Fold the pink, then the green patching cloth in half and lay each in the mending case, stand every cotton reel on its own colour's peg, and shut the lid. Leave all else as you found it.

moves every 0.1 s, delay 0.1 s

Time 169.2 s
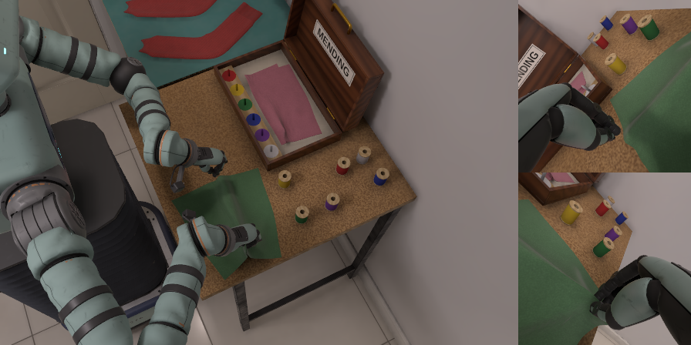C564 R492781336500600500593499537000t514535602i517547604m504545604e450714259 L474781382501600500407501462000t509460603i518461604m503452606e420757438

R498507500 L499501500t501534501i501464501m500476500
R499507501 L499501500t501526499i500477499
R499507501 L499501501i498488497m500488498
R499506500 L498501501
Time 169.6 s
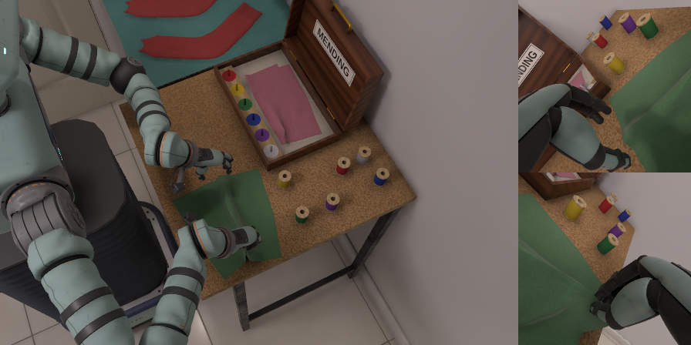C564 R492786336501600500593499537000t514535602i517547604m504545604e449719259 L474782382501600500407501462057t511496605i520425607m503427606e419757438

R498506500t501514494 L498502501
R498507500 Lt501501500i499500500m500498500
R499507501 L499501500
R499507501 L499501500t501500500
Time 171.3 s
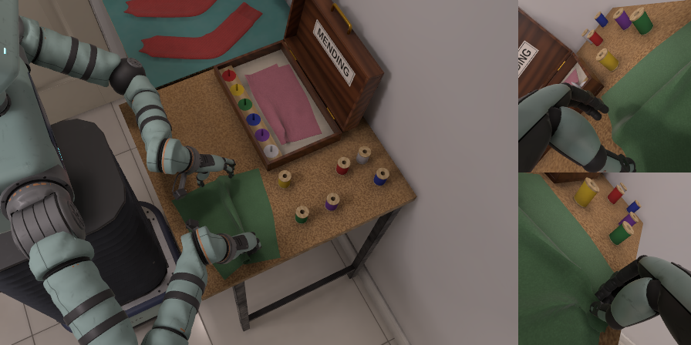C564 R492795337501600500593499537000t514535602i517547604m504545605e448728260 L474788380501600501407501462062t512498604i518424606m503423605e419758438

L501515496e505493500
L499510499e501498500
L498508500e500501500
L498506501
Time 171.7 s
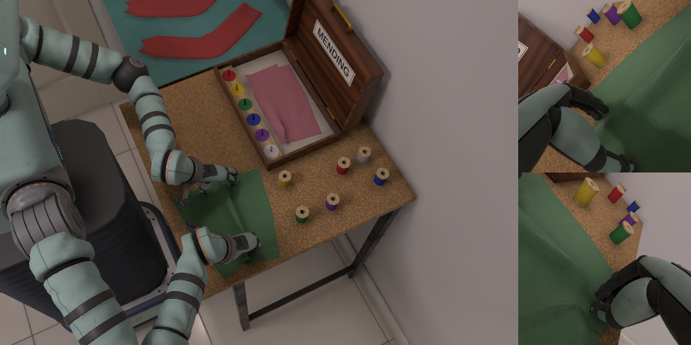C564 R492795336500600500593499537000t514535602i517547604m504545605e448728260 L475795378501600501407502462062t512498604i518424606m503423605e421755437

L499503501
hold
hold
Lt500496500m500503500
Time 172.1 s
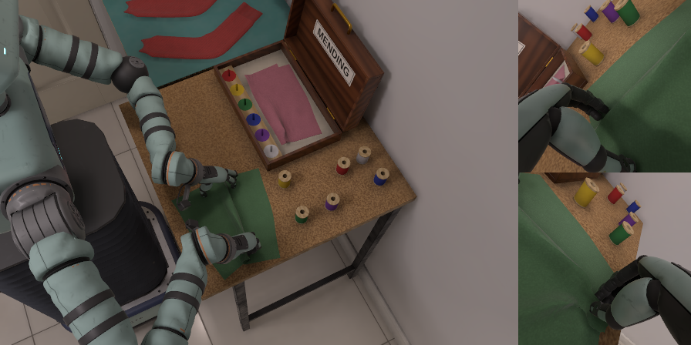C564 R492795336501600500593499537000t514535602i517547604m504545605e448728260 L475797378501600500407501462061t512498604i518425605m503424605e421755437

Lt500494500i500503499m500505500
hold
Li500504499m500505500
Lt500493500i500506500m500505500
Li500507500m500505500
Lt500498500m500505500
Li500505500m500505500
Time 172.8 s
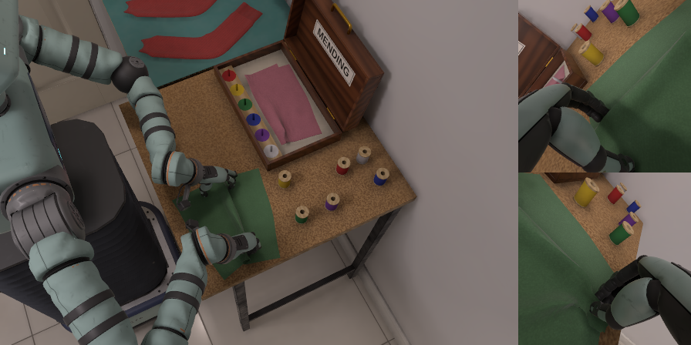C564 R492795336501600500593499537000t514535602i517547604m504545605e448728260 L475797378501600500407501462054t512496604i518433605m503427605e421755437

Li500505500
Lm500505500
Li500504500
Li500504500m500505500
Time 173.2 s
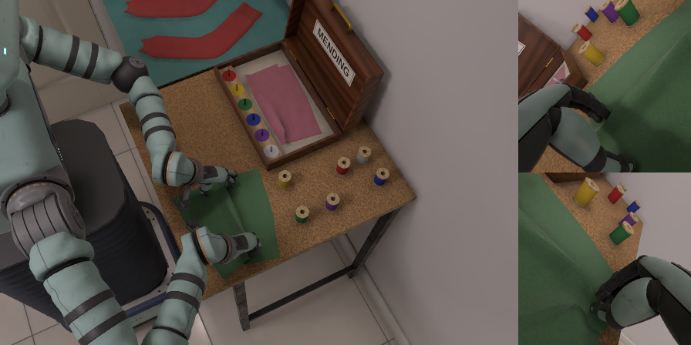C564 R492795336501600500593499537000t514535602i517547604m504545605e448728260 L475797378502600501407502462052t512497604i518437605m503428605e421755437

Li500504500m500505500
Li500504500m501500500
Li500504500
Li500504500
Li500505500
hold
L498501500t500494500i500503499m499501500
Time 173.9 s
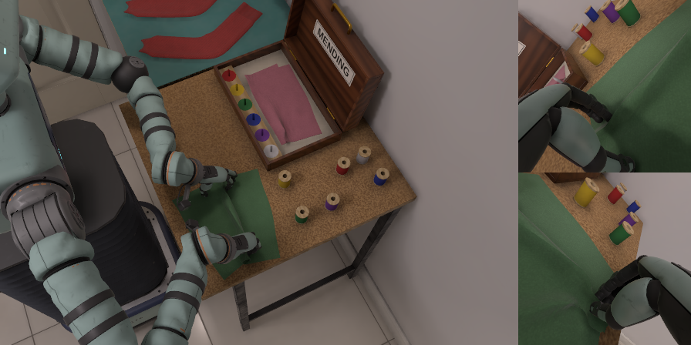C564 R492795337501600500593499537000t514535602i517547604m504545605e448728260 L475797378502600501407502462050t513497604i518441606m504429605e421755437

Lt501486500i499508498m499504500
L498501500500500500500t501478498i499513496m500507499
Lt502475498i499514496m500508499
Lt502476497i500511497m500507499
Lt502480496i500508498m500507499
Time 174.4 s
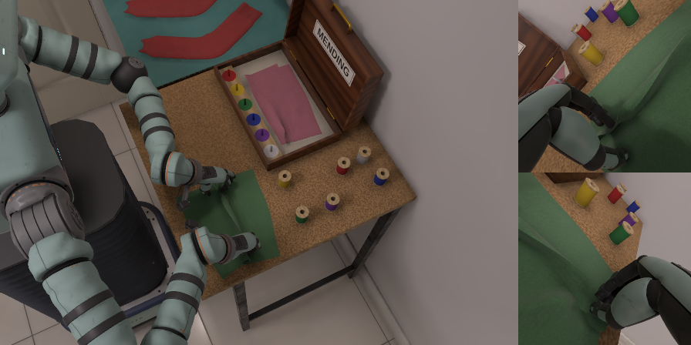C564 R492795336501600500593499537000t514535602i517547604m504545605e448728260 L475797378502600500407502462027t513484604i517453602m504436604e421755437

L500500502t501485496i500507499m500506499
Lt500490497i500508498m500507499
Lt500492498i500508498
L498499500t501491498i499509498m500505500
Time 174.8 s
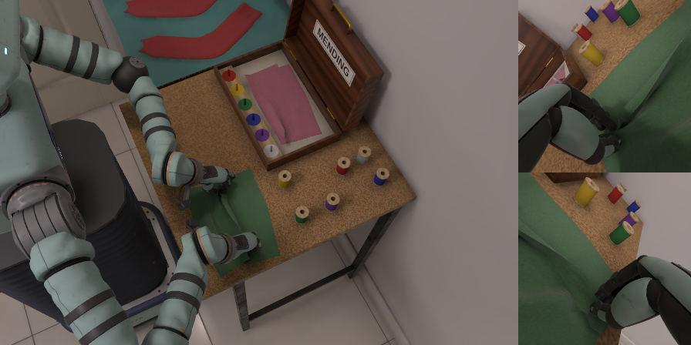C564 R492795337500600500593499537000t514535602i517547604m504545605e448728260 L475797378502600500407502462009t514471602i518456603m504443603e421755437

Lt501490497i499510497m500504500
Lt501489497i499511497m500505500
Lt501488497i500512496
Lt501487496i499513496m500504500
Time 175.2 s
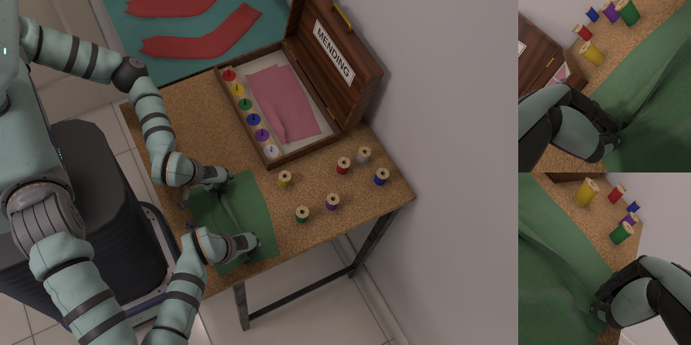C564 R492795336501600500593499537000t514535602i517547604m504545605e448728260 L475797378502600501407502462005t513471602i518458604m504449603e421755437

Lt501486496i498514495m500504500
Lt501485495
L499499500t502484494i496514493m500505499
R499496500 L499497501t503483494i498515493m500505499
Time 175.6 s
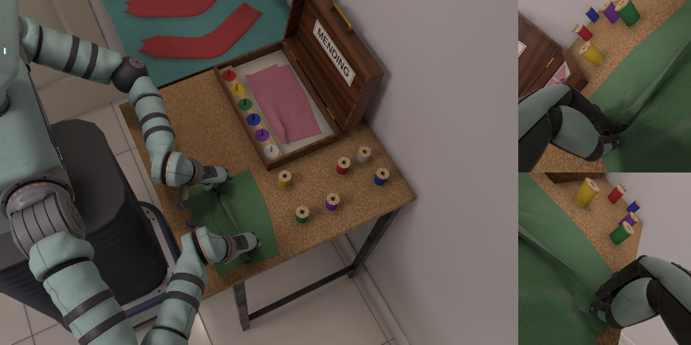C564 R492795336501600500593499537000t514535602i517547604m504545605e448728260 L475797378502600501407502462003t511470603i517459605m504451604e421755437

R499492500 L499494501
R499486501 L498487501
R499481501 L498479500t504482494m500503499
R498476500 L498473500m500503499e504493499
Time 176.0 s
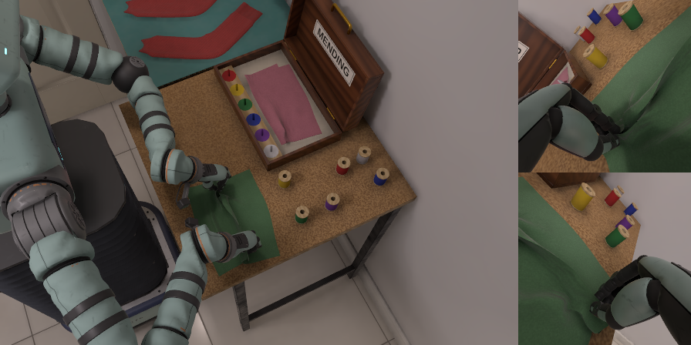C564 R492790336501600500593499537000t514535602i517547604m504545604e449724260 L475792378502600500407502462000t510469603i518460605m504455603e422755437

R499473500 L499470500e509486501
R499477501 L499474501t504483493e511483503
R499483501 L499482501m500503499e508488502
L499490501t505483493
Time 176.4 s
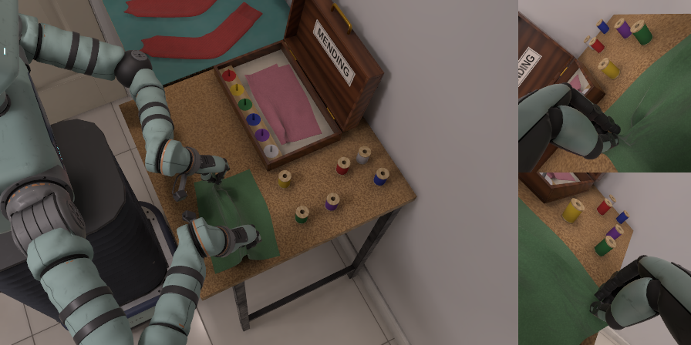C564 R492782336501600500593499537000t514535602i517547604m504545604e450716259 L475782378502600500407502462000t510468603i518460605m503456603e425750438

R499496500
Li497514493
hold
hold
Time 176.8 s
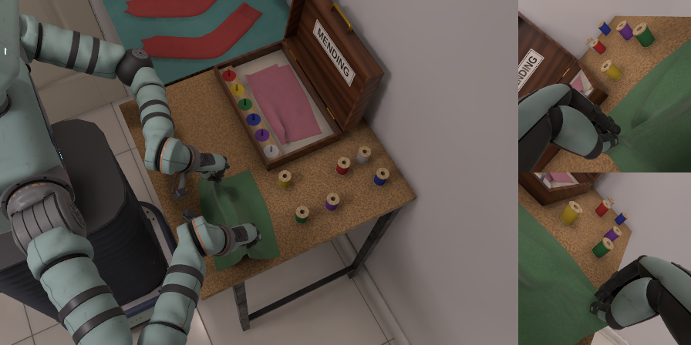C564 R492781336501600500593499537000t514535602i517547604m504545604e450714259 L475781378502600501407502462000t510468603i519461605m503456603e425749438

hold
R501489504 L500488503
R503477507500499500500 L502477506500499500500e505490502
R506465511500498500500 L504466509500498500500e513473508
R509456515500497500500 L506456513499498500500e520453515
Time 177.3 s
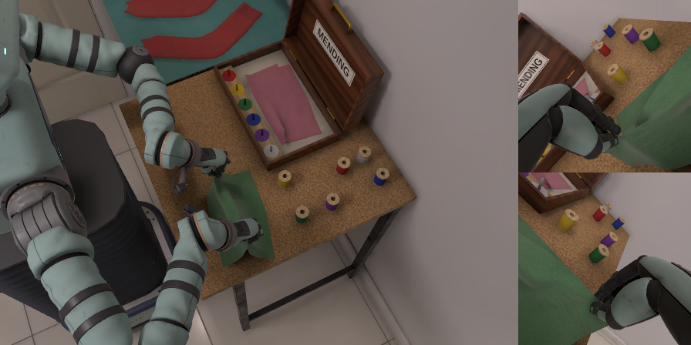C564 R494774338500600501592499538000t514535602i517547604m504545604e451712260 L476774380502600501408502461000t510468603i519461605m503456603e426747439

R510453521500497500500 L508453518499498501500e519442521
R511455527500498500500 L509455524500497501500e513442523
R512466536500498499500 L510465534501498499500e503463528
R512478544501499497500 L510477544501499498500
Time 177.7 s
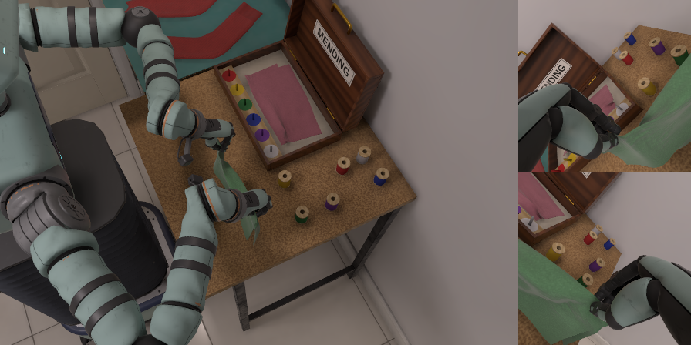C564 R499755348500600500591499541000t514535602i517547604m504545604e457708265 L481756388502600500409502458000t510468603i519461605m503456603e434725447

R511488551502500496500 L510488550501500497500
R510493553502500496500 L510494552502500497500
R509496553502500496500 L510497553502500497500
R509497552502500496500m500494497 L510497552502500496500e479516529
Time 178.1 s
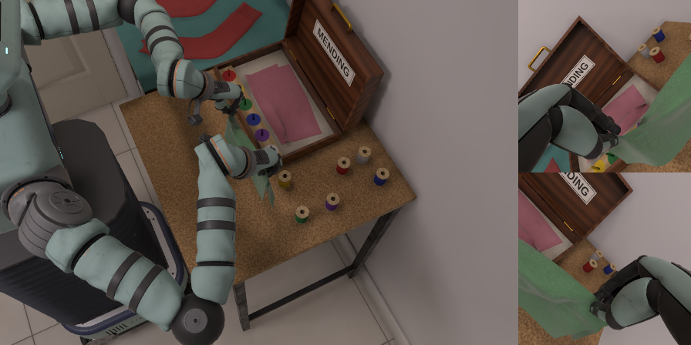C564 R505751370505600502591495542000t514535602i517547604m504545604e473721283 L486751410505600502409506458000t510468603i519461605m503456603e429722463

R509497552502500496500 L509497551502500496500e479516526
R510497552502500496500 L509498552502500497500
R512498551502500496500 L511498552502500497500
R514499550503500496500 L514498551502499496500
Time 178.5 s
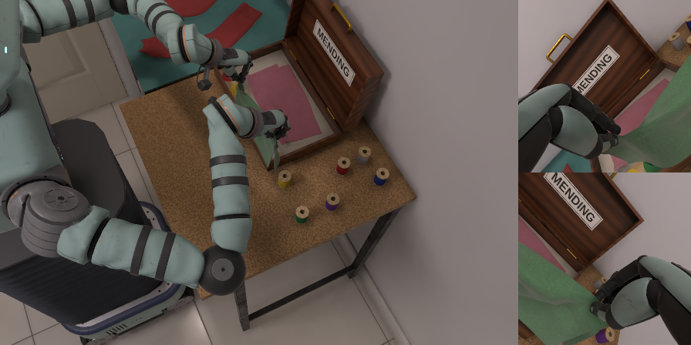C564 R511750396510599504590489542000t514535602i517547604m504545604e483727312 L492751436511599505410512459000t510468603i519461605m503456603e418728479

R518500547503500495500 L518500547502499495500
R523502542503500494500 L523501541503500494500
R528504536504500493500 L527502536503500494500
R532505531505500492500 L531503532503500493500
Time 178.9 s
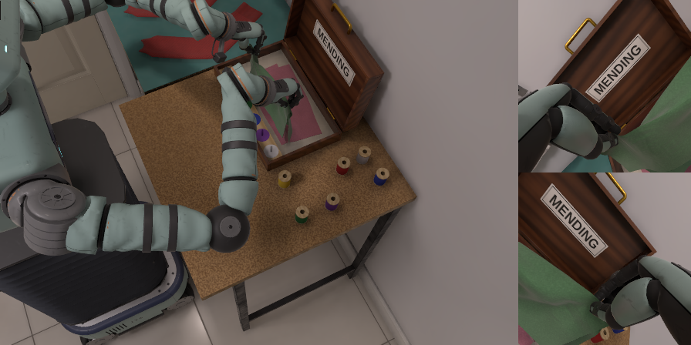C564 R520751414516598507589482542000t514535602i517547604m504545604e484728326 L502751454517598508411519459000t510468603i519461605m503456603e413728483

R535506527505500492500 L533505528504500493500
R536506526504500493500 L534505526504500493500
R534507524504500493500 L533506524503500492500
R530509521504500493500 L528508522503500493500
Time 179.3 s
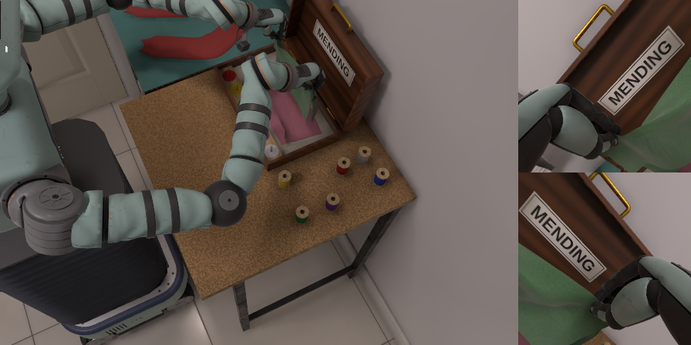C564 R537754428527596512586470541000t514535602i517547605m504545604e482728342 L519755468528595513414530460000t510468603i519461605m503456603e416729480

R519516512 L518514513
R508522503e496506509 L507521504501500498500e504505492
R501525498e497509502 L500524498
R497526495e496512500 L496524496
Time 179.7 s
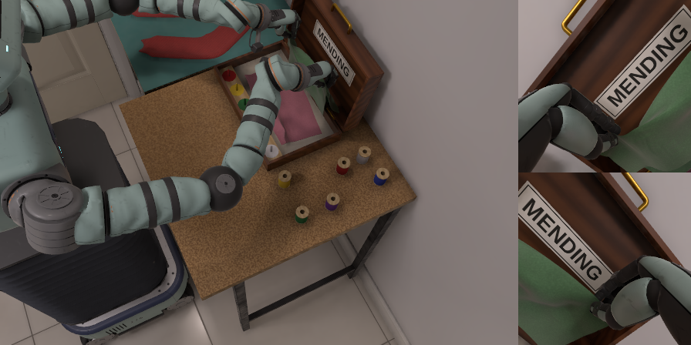C564 R542762432530594514585467540000t514535602i517547605m504545604e480729347 L524762472531594515415534460000t510468603i519461605m503456603e418730477

R491527493500500500500e496515496 L490526494499500501500
R486527491499500502500 L484526493498500502500
R482525490498500504500 L480525491498500503500
R479521489498500505500 L478522490498500505500
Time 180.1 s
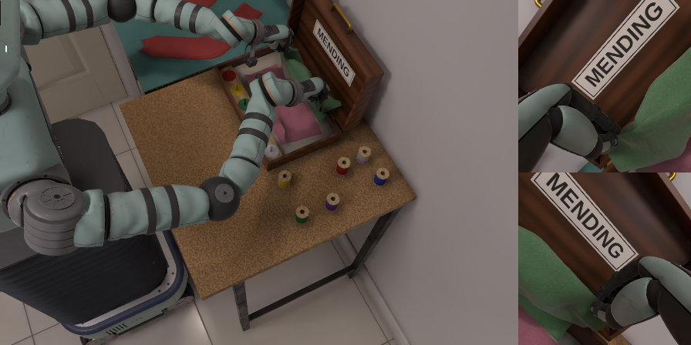C564 R538774430528595513586469540000t514535602i517547605m504545604e479735345 L519774470529595513414532460000t510468603i519461605m503456603e415736477

R477520488497500506500 L477520489497500506500
R476519488497500507500 L477518488496500507500
R477517489497500507500 L477516489497500507500
R479515489496500507500 L478515490497500507500
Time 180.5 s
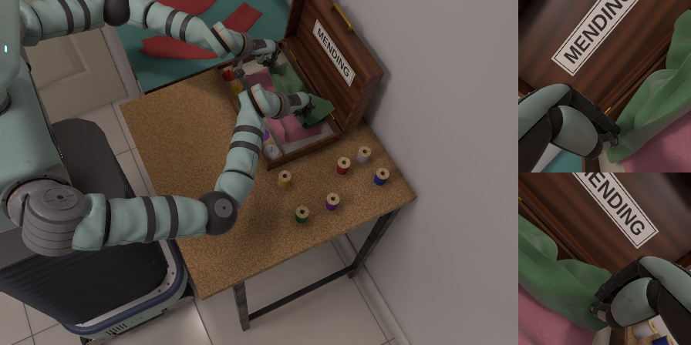C564 R528783425520598509588478541000t514535602i517547605m504545604e478742339 L509784465520598509412522459000t510468603i519461605m503456603e410741479

R481512490496500507500e499504495 L480513490497500507500e495503503
R482511491497500506500e500503496 L483511491497500507500
R484509492498500506500 L485509492497500506500
R487507494498500505500 L487507494497500505500
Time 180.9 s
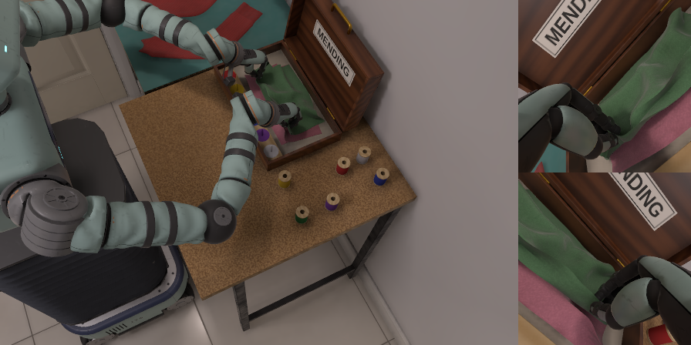C564 R520790421510599505590489542000t514535602i517547605m504545604e477745336 L501790462510599505410511458000t510468603i519461605m503456603e407744481

R492504496498500503500 L492503496
hold
hold
hold
hold
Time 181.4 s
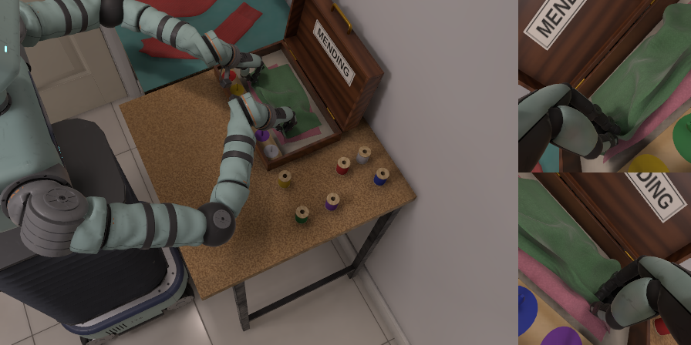C564 R517792420506600503590493542000t514535602i517547605m504545604e476746335 L498792460507600503410507458000t510468603i519461605m503456603e406745482

hold
hold
R500498499 L499499499
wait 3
Rt501511495i500491496m500495498 Lt505486494i497511494m501501499
Rt500501499i501498499m500502500 Lt504496499i499500499m500496501
Rt499490502i501507501m500510501 Lt503507501i499487501m500489502
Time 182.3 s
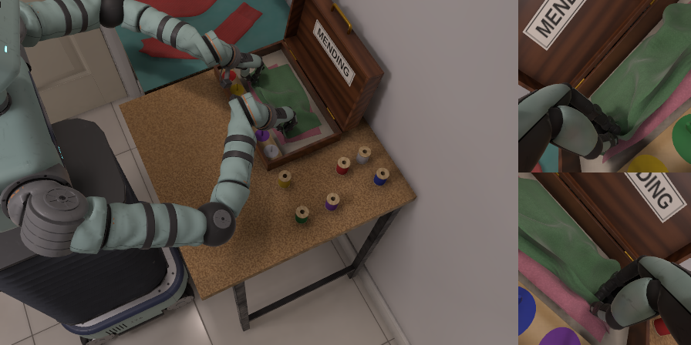C564 R517792420506600503590493542000t514535602i517547604m504545605e477746335 L498792460507600503410507458000t510467603i519461605m503455603e406745481

Rt499486502i501510501m500512501 Lt503512502i499483502m500488502
Rt499485502i500511501m500511500 Lt503514502i499481500m500490501
Rt500492501i500506500m500506500 Lt501508501i499489500
Rm500502500 Li499496499
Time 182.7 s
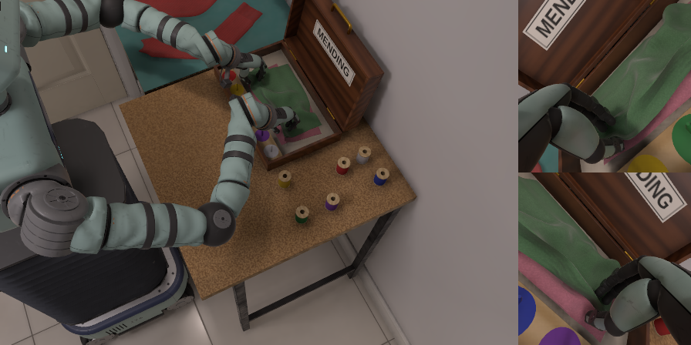C564 R517792420506600503590493542022t513522604i518557605m504557605e477746335 L498792460507600503410507458022t513478604i518444606m503443605e406745481

hold
Li500501500
hold
R497495499 L498494499
R496489498 L496488498
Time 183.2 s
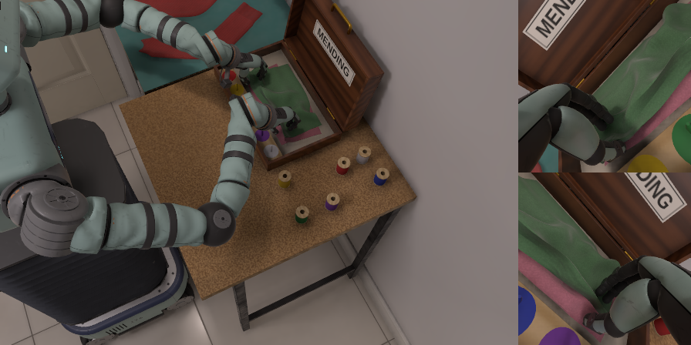C564 R517791420506600503590493542024t513521605i518558605m504558605e477746335 L498792460507600503410507458025t513479604i517442605m503442605e406745481

R495483497 L495482497500500501500
R495478497500500501500 L495476497
R499473496499501502500t500495500i500505500m500505500 L492470500499500502500t500505500i500494500m500494500
R505467493499503502500t500490500i500510500m500510500 L487463504499500503500t500510500i500490500m500490500
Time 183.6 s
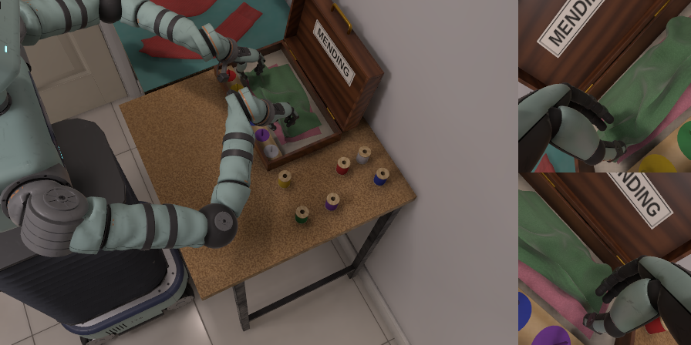C564 R516784418505600503591494542024t513521605i518558605m504558605e478744333 L496783459506600502410506458025t513480604i517442605m503442605e406743483

R514472487499507502500 L479466510499500503500
R527486480499512502500 L471476516499500503500
R536497475500515501500 L471485517499500503500
R539502473500516501500e504492499 L478490514499500502500e483490515
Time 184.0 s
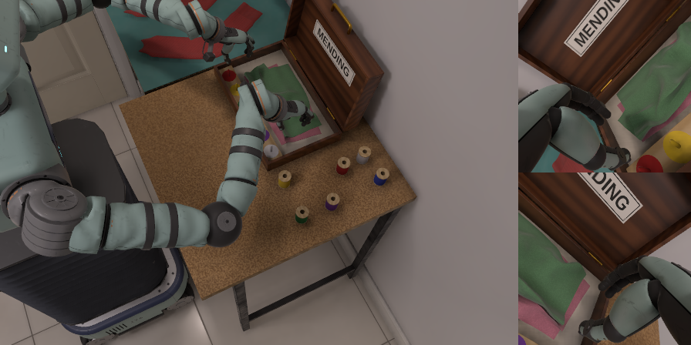C564 R524775412502600501595497530043t513512605i518567605m504567605e480739332 L486771465502600501409502458044t513489604i517433605m503432605e401737490

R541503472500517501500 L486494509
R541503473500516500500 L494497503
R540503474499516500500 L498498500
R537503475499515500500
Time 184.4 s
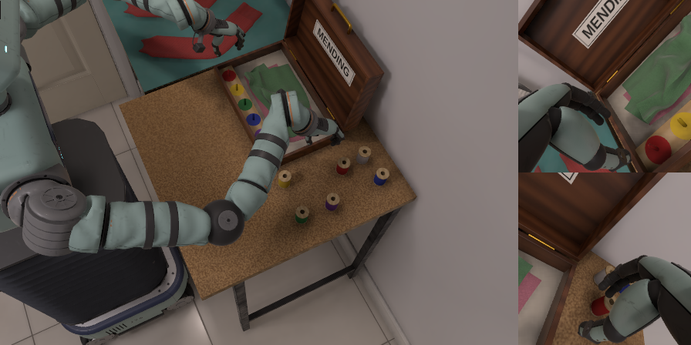C564 R545778398500600500600500502044t513511605i518568605m504568605e482735333 L482769468501600500409501458045t513489604i517432605m503432605e395734495

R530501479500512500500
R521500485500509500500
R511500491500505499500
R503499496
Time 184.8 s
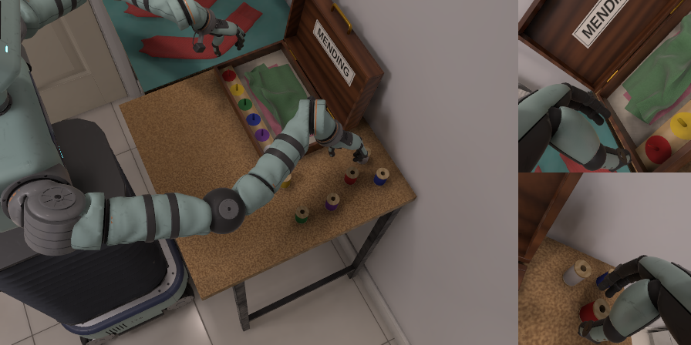C564 R555779392499600500599501488044t513511605i518568605m504568605e482733337 L482769468501600500409501458045t513489604i517432605m503432605e395734495

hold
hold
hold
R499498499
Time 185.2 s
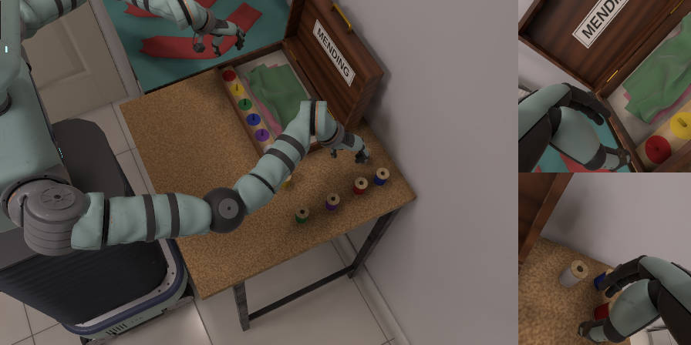C564 R555779391500600500599500488044t513511605i518568605m504568605e482733337 L482769468501600500409501458045t513489604i517432605m503432605e395734495

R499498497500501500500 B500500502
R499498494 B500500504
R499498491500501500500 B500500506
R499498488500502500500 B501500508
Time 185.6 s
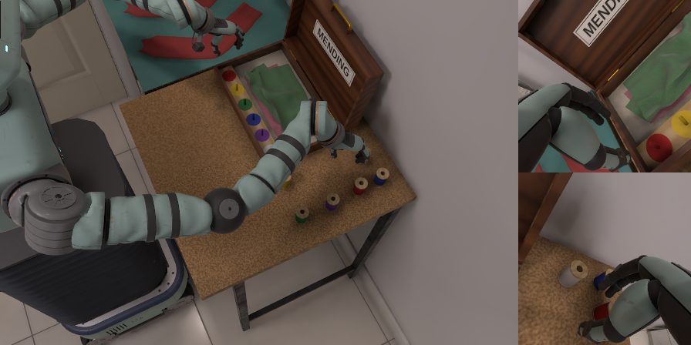C564 R555779391500600500599500488044t513511605i518568605m504568605e482733337 L481770469501600500410501457045t513489604i517432605m503432605e394734495

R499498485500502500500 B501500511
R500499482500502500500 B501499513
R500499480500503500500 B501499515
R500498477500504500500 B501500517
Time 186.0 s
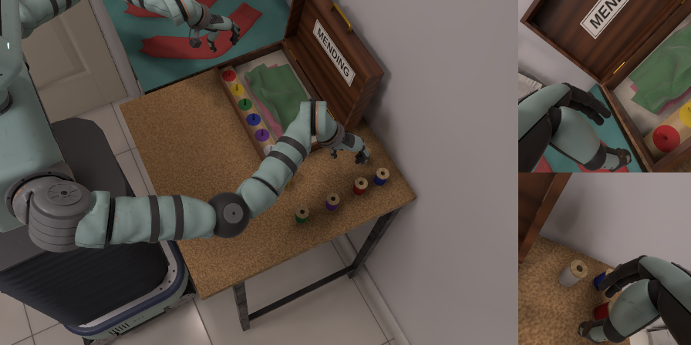C564 R555779391500600500599500488044t513511605i518568605m504568605e484734335 L478770473501600500411501454045t513489604i517432605m503432605e391734496

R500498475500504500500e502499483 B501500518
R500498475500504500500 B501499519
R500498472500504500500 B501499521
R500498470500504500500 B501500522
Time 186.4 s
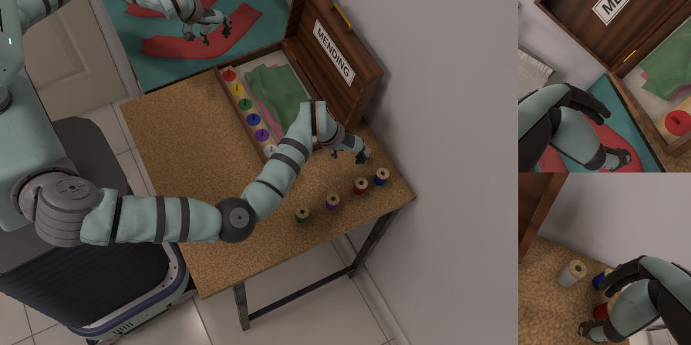C564 R555779391501600500599499488044t513511605i518568605m504568605e488735332 L471770480501600500414501448045t513489604i517432605m503432605e382734497

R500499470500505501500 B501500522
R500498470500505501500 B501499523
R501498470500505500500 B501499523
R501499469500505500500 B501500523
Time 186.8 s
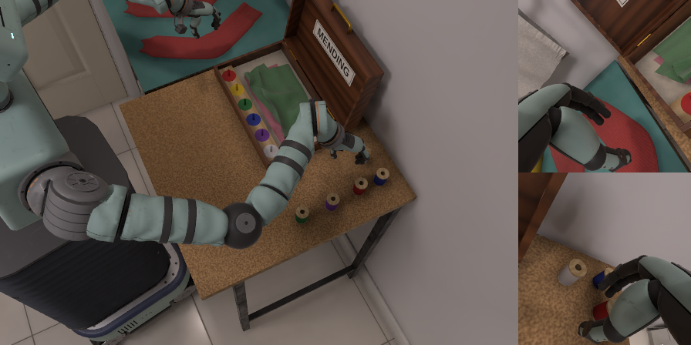C564 R555779391500600500599500487044t513511605i518568605m504568605e491735329 L464770486501600500418501442045t513489604i517432605m503432605e374734497

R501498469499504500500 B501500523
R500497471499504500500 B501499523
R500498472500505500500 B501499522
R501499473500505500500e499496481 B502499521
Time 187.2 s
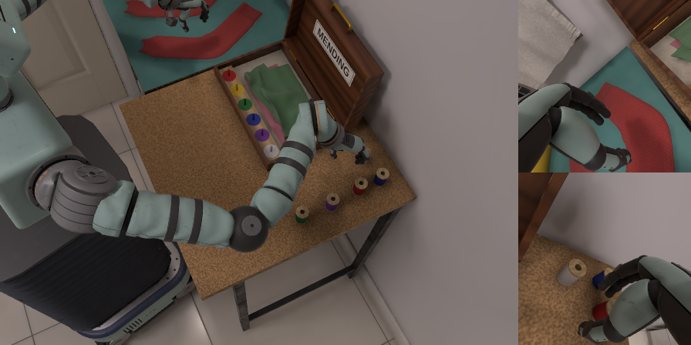C564 R555779391500600500599500488044t513511605i518568605m504568605e493735328 L457770492501600500422501437045t513489604i517432605m503432605e368734498

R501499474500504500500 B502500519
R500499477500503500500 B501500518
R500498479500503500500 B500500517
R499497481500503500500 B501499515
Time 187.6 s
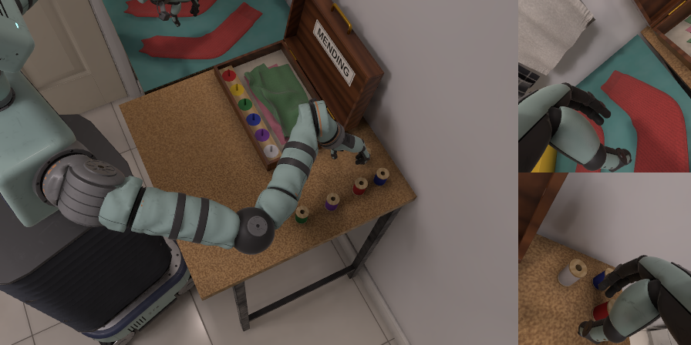C564 R555779391500600500599500488044t513511605i518568605m504568605e496733327 L451770497500600500426500433045t513489604i517432605m503432605e361734497

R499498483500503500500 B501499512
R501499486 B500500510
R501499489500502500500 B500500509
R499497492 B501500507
